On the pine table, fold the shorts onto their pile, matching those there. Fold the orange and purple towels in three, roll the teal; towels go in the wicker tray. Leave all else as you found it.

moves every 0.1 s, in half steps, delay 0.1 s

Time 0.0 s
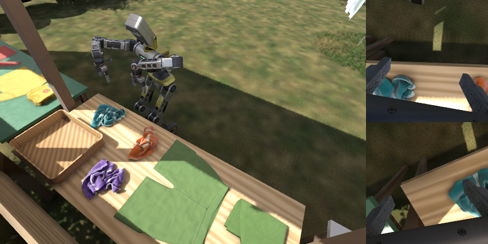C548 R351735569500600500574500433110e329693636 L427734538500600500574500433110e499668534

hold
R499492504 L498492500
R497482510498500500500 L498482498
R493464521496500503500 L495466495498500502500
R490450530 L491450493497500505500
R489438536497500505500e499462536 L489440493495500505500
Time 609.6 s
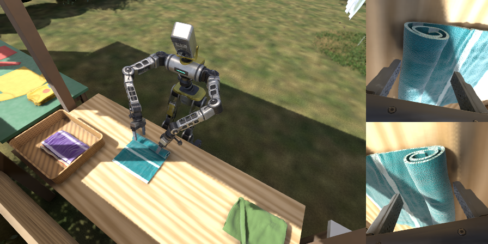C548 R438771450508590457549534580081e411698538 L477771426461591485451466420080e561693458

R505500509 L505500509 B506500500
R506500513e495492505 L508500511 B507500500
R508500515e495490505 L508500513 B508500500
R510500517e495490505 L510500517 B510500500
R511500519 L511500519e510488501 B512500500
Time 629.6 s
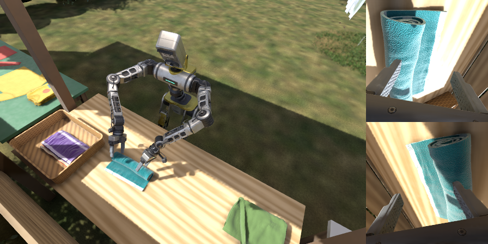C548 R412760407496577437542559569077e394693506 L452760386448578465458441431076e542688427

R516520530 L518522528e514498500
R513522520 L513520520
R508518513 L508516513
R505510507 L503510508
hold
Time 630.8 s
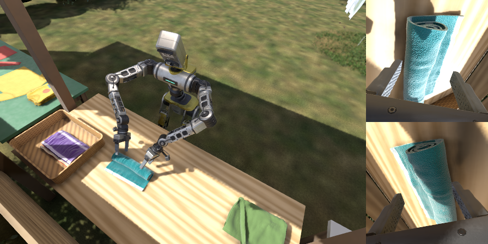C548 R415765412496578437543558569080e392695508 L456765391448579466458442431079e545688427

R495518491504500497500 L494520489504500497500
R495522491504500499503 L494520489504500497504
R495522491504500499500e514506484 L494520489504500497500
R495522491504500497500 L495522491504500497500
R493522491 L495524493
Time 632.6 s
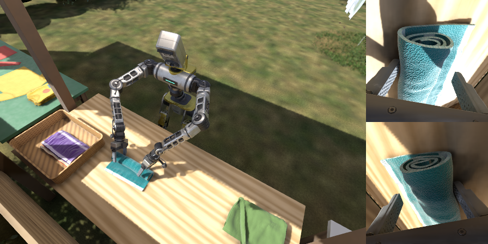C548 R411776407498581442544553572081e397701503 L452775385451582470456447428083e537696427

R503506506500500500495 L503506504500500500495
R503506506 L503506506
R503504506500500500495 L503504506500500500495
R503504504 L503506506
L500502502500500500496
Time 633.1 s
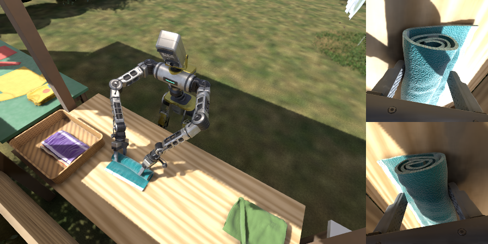C548 R412777408499581441544553572066e397701503 L453776386451582470456447428068e538696427

L500502502
hold
R500502502500500500495 L500500500500500500495
hold
R500500500500500500497 L500500500
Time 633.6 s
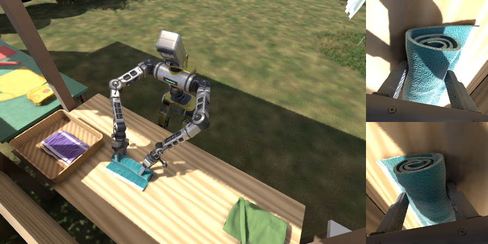C548 R412777408499581442544553572061e397701503 L453777386451582470455447428059e538696427

hold
R500500500500500500495 L500500500500500500495
hold
R500500500500500500497 L500500500500500500497
hold
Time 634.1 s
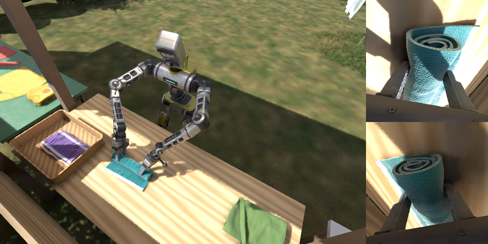C548 R412777408499581442544553572050e397701503 L453777386451582470455447428051e538696427

hold
hold
R500500500500500500495 L500500500500498500495
hold
R500498500 L500498500500500500500
hold
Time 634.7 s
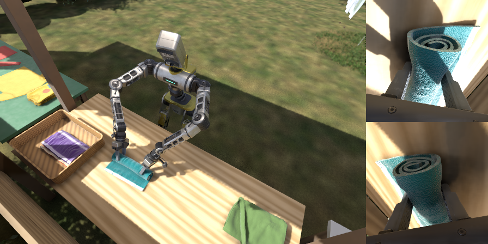C548 R412777408499581442544553572045e397701503 L453777387451582470456447427046e538695427

hold
hold
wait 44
R500500500500500500495 L500500500500500500495
hold
L500500500500500500497
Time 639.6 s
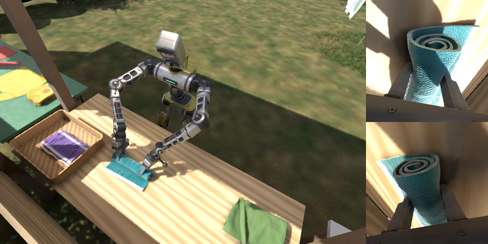C548 R412777408499581442544553572040e397701503 L453777386451582470456447427041e538695427

hold
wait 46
R500498500500500500495 L500498500500500500495
hold
R500498500500500500495 L500498500500500500497
hold
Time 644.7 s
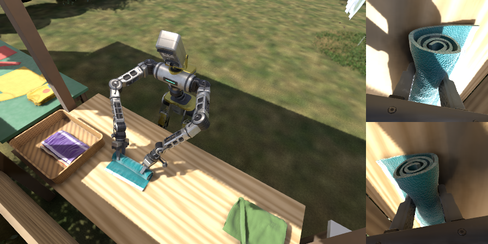C548 R412776408499581442544553572035e397701504 L453776387451582470456447427034e538695427

hold
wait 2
R503494508504500497500 L505496505504500497500
R508490515507500495500 L508490511507500495503
R515490522513500492500 L513488520511500492500
R520494530519500489500 L516492528517500490497
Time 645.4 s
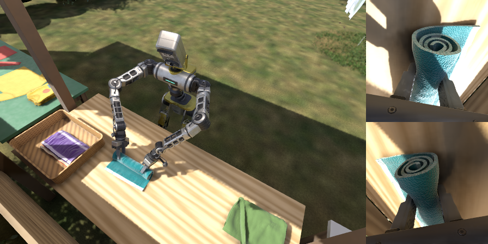C548 R414775410501583445545549574033e396700504 L454775388453584473455451426035e539694427

R521496535520500487500 L519496534522500487500
R522496539522500487500 L521498537524500487500
R524498541524500487500 L523498537524500487500
R526498539524500485500e498494502 L523498537524500487500e502492502
R524500539524500485500 L521500537524500485500
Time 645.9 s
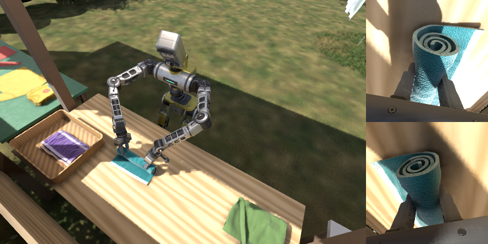C548 R420774420511592462550528582033e394698506 L460774397464593491450473418032e541693427

R521500537524500487500 L521500537522502485500
R521502537524500487500 L521500535522502485500
R523500535522500485500 L521500533524500487500
R523500535522500485500 L519502534524500487500
R521500533524500485500 L521502533524500485500
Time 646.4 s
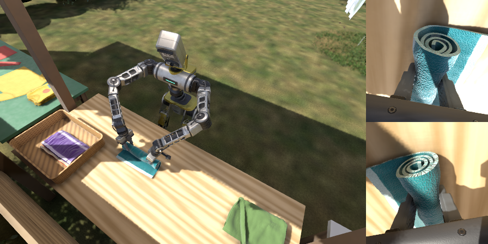C548 R426774430524595482552503585033e394700506 L466774407476596512448498415032e540694427

R521500533524500487500 L521500531524500485500
R521500531524500487500 L519500532524500485500
R521500533524500487500e509508491 L519498532522500487500
R519500534524500485500e507506495 L518498530522500487500e488504500
R519498532522500485500 L520498530524500485500e482504502
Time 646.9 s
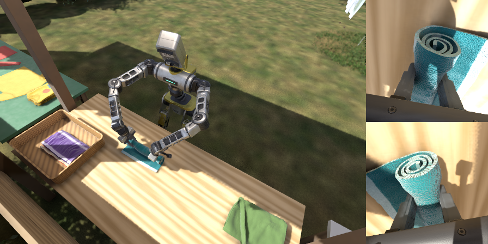C548 R431774438535594502551479583033e396702504 L470774415488594531449521417032e537696427

R519498532524500485500 L518498530524500485500
R519498532524500487500 L519500532524500485500
R521498531524498487500 L519498532524500487500
R521500531522500487500 L519500532522500487500
R519500532522500485500 L518500530522500485500
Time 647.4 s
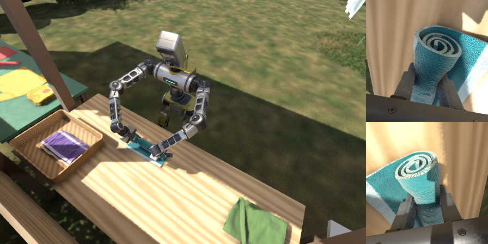C548 R437773447549584523546453575033e399706503 L476773424501585553454547425032e533699428

R519500532524500485500 L518498530524500485500
R518500530524500487500 L518500530524500487500
R518500526522500487500 L516500526522500487500
R515500524520500487500 L515502522520500487500
R511504519517500490500 L511504519515500490500e482512504
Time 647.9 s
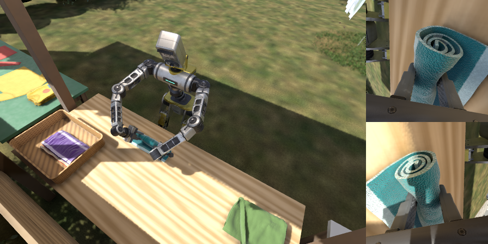C548 R441773455559571539539433563033e402712501 L480773431511571569461567437032e529705429

R506508511511500494500 L508508513511500492500
R503506506
hold
R500500500500500500500 L500500500500500500503
hold
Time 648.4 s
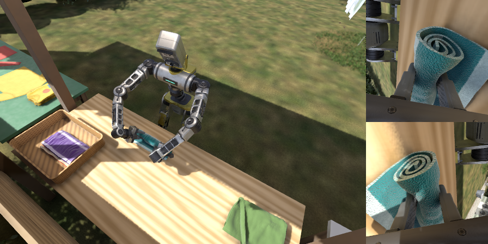C548 R443774457561565544536427558033e403713501 L482774433514566574465573442032e527707430

hold
L500502502500500500497
hold
L500500500
hold
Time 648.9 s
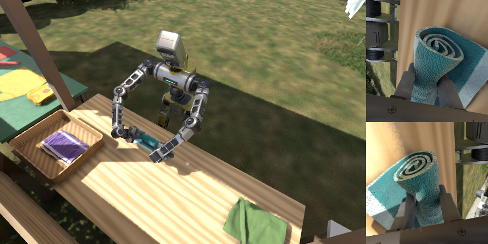C548 R443774457561565544536427558033e404713501 L482774433514566574465573441032e527707430

hold
R500500500496500501503 L500500498496500503504
R498502498492500503508 L500502498493500505509
R497502496489500508500e483484510 L497502496489500508500
R497502494485500510505 L497502494485500510505
R495500495481500511500 L497500494481500511500
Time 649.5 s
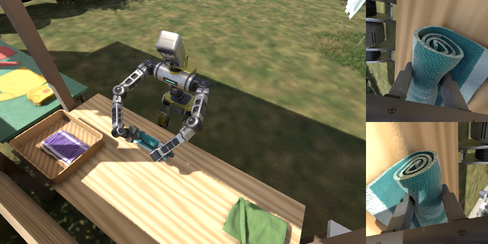C548 R442775457560569541538431562041e401712502 L482775433512570570462569438041e530705429

R495500495480500513507 L497500494479500511507
R497500494480500513500 L495500493480500513500
R497502492480500513507e480476515 L495502493480500513506
R495502493480500513500e482478513 L495500493480500513500
R495498493479500511504e480478517 L497500492480500513505
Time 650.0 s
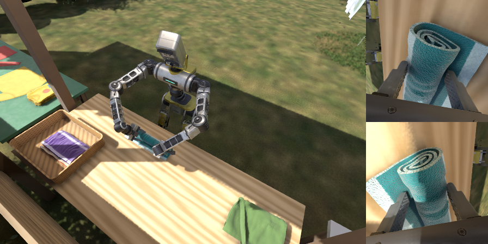C548 R441775455551582527545448573060e395707506 L480775431504582556455552427059e538699427

R495498493481500511500 L497500492481500511500
R495498491483500510500 L495498491483500510500e516478498
R492500487485500508500 L492498487485500508500
R490498483487500508500 L490498483487500508500
R487498480489500508500 L487498480489500508500
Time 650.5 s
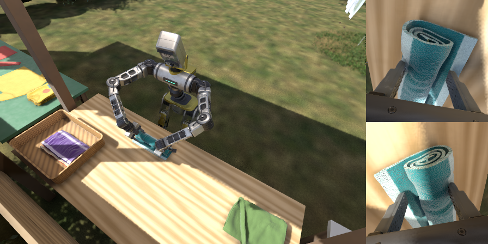C548 R440775453542590513549466580064e391702509 L479775429495591542451534420064e544694427

R487498478489500508500 L487498478489500508500
R485498476489500506500 L487498476489500506500
R485498476489500506500 L487498478489500506500
R485498478489500508500 L485498478489500508500
R487498480489500508500 L487498480489500508500
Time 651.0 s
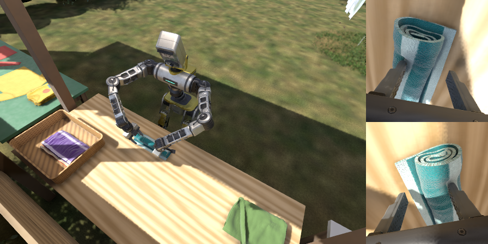C548 R436774446536593502551478583064e391701509 L475774423489594531449522417064e544693427

R489498479489500508500e502490498 L487498478489500508500
R487498480489500508500e500488500 L487498480489500506500
R487498480489500508500e500490500 L487498480489500506500
R487500480489500506500e498494502 L489500479489500508500
R489498477489500506500 L487498478487500508500
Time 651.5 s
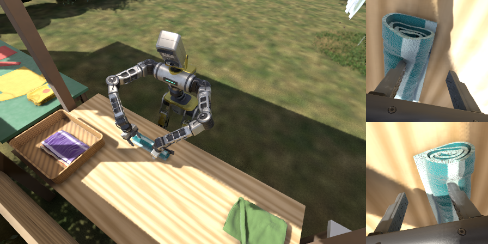C548 R432774441530595493552490585064e391698509 L472773417483596522448510415064e544692427

R487500480489500508500 L487500480487500508500
R487500480487500508500 L487500480487500508500
R487502480485500510500 L489502479485500508500
R487502478483500510500 L489502477485500508500
R487502478485500508500 L487502478485500510500
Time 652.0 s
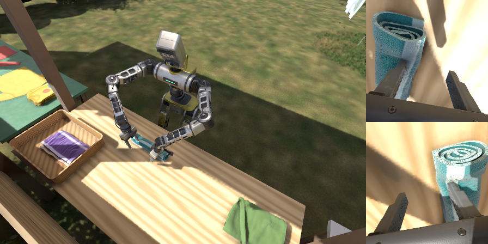C548 R429773435522596481552505585064e391697509 L468773411476597509448495415064e545692427

R487502480487500508500 L487504480487500508500
R488504484489500508500 L490504483489500506500e496492501
R492504487491500505500 L492504487493500505500
R495504491 L494504489495500505500
R497502494498500502500 L497504492
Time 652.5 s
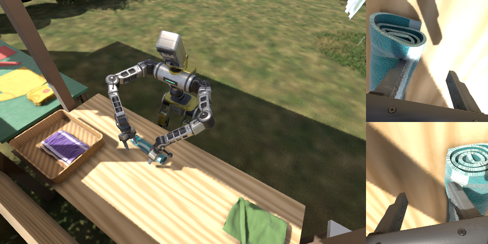C548 R426774431517594471551517584064e391697509 L466774407470595501448484416064e544691427

hold
L500502498498500500500
hold
hold
R497494496496500501503 L497494496498500500503
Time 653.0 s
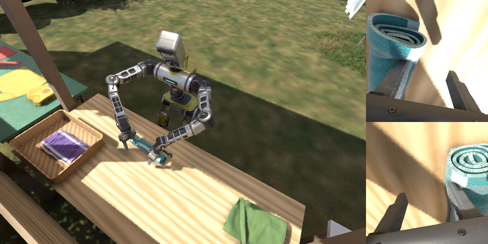C548 R426774431516594471551517584064e391697509 L465774407469595499448483416064e545691427

R495484495494500503506 L497484494494500503506
R495470495493500505500 L497472494491500505500
R497460496489500508504e493466507 L497462496489500508504e510488499
R503454504485500508500 L501454504485500508500e525464505
R508452513483500508503 L508452513483500510503
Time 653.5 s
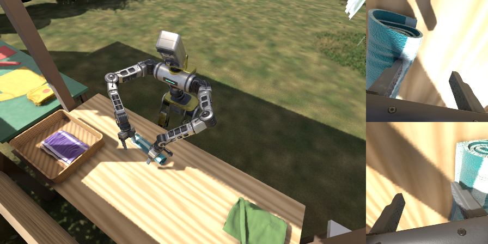C548 R425768430513593466551524583074e390693510 L465768405466594494449476417074e547688427

R513466522485500508500 L515464522485500510500
R518480528487500510503 L518482528487500508500
R523494535489500510500 L521494535489500508500e541496506
R526498541489500508500 L524496541489500508505e545512506
R526498541489500506500 L526498543489500506500
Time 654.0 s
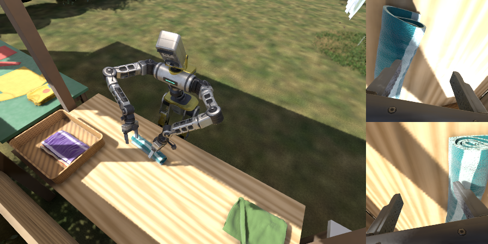C548 R430761437505588453548540578080e386686517 L469761413458589481452460422082e559682429

R524500539489500506503 L524502541489500506500
R519510536491500505500 L521510535489500506500
R518518530491500505500e498516502 L518518528491500505500
R513522522493500505500 L513520520493500505500
R510518515494500503500 L508518515
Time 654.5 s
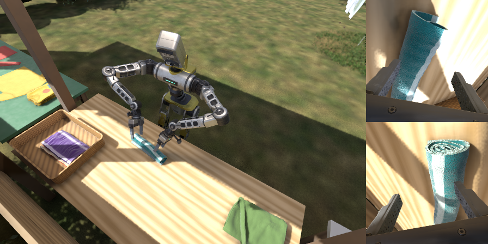C548 R435762446501583445545549574083e384688519 L475762422453584473454451426082e566686430

L505510507498500502500
hold
R500500500 L500500500
hold
hold
R500498498502500500500 L497498496502500498500
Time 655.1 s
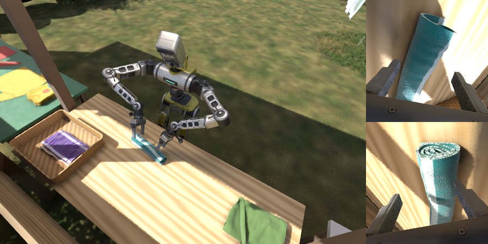C548 R437765448500582442545552573083e384691519 L476765424452583471456448427082e567689430

R497498496504500499500 L495498493
R495496493506500497500 L494498489504500497500
R495496493505500495500 L492496487508500497500
R495496491507500495500 L490496485507500495500
R495498491507500495500 L490498483507500495500
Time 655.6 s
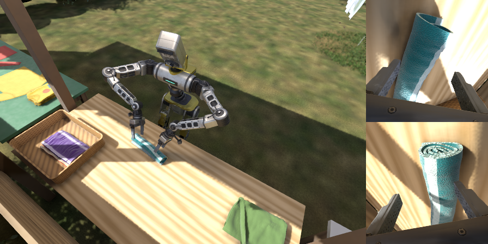C548 R436764446501584446546547575083e384689519 L474764421454585475454453425082e564686430

R495500491507500495500 L492500483509500495500e479482497
R495502491509500495500 L492500483509500495500
R495504491509500495500 L490502485507500495500
R495508491508500497500 L492508487507500495500
R495512491508500497500 L492512489507500495500
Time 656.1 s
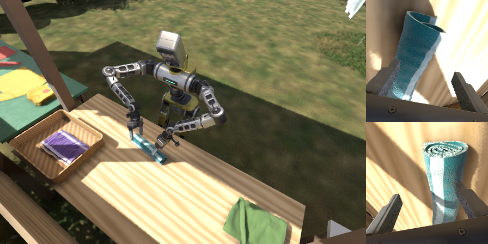C548 R434764444506588453548539578083e386687517 L472764417458589481452461422082e559683429

R495516493507500495500 L492516489507500495500
R495518493507500495500 L492518487507500495500
R495516491507500495500 L492516487508500497500
R494510489505500495500 L492512487506500497500
R492506487504500497500e507496491 L490506485506500497500
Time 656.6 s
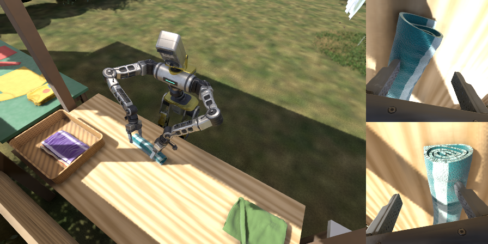C548 R433768441509591459550531581083e387689515 L470768414462592487450468419082e554686428

R490504485504500497500 L490504483
R489502481504500497500 L490502483504500497500
R489502481504500497500 L490502483
R487504482 L489502481502500498500
R487504482502500500500 L489504481504500497500e482500499
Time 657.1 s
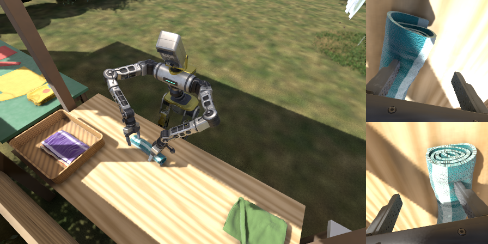C548 R430769437512592462550527582083e388690513 L467769409464593491450472418082e550687427

R489502481504500499500 L490502483
R489502481 L489502481502500500500
R489502481 L489504481
R487502482500500498500 L489502481
R487502482 L490502483
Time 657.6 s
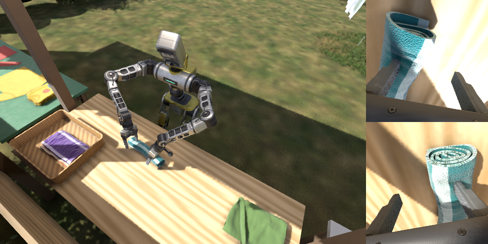C548 R427770432512593464550525582083e390691511 L464770404465593493449475418082e546689427

R489502481502500500500 L490502483502500498500
R489502481 L490502483
R489502481 L489502481
R487502482 L490502483
R489504481 L490504483
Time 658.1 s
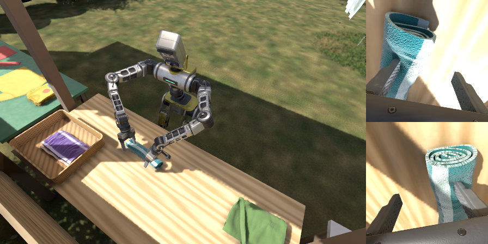C548 R424770427513593465551524583083e392694508 L461770400466594494449476417082e542691427

R489504481 L489504481
R489504481 L489504481
R490504483 L490502485
R492504489 L494502489
R493502491500500500500 L495502491
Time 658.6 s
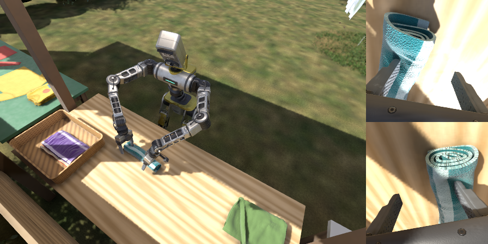C548 R421771423513593465551524583083e393696507 L459771396466594494449476417083e539693427

hold
hold
hold
R500492498498500500500 L499492496498500502500
R497482496496500503500 L497482496496500503500
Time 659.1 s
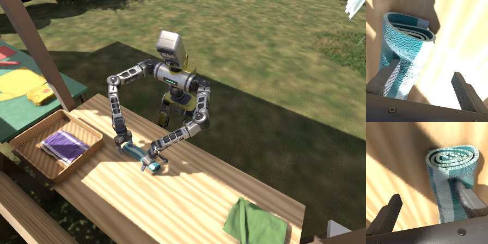C548 R421771422513593465551524583083e394696506 L458771395466594494449476417082e538694427

R497470496493500505500 L497470496493500505500
R498464498489500506500e491466509 L500464500489500506500e516468500
R505460509487500508500e488458516 L507460507487500506500e526462500
R513460520487500508500 L513460520487500508500e539460503
R518472530489500508500 L518474530489500508500
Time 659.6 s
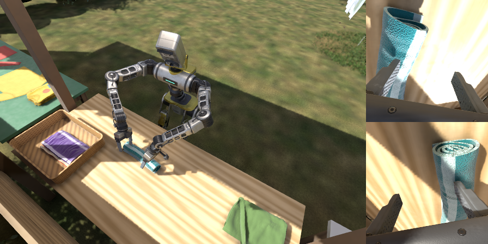C548 R421763422508590457549534580083e392690508 L459762395461591485451466420082e542688427

R521488533489500506500 L521488533489500508500
R523496537489500506500 L521496537491500505500
R524498539491500505500 L524498539491500505500
R526500539493500505500 L524500541491500505500
R523504537493500505500 L524504539491500505500
